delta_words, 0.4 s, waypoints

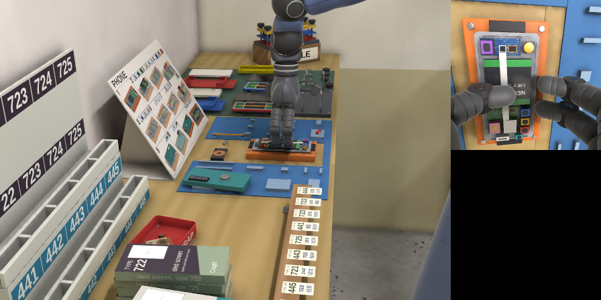R 126 625 1401, -3 99 -14, -21 -14 -97, 22, tips 0 -23 158, 15 22 160, -15 21 160. Camera 657, -1 41 91, 100 4 0

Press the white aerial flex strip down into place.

R right 1 down 1 open 1t500500500i500500500m500500500
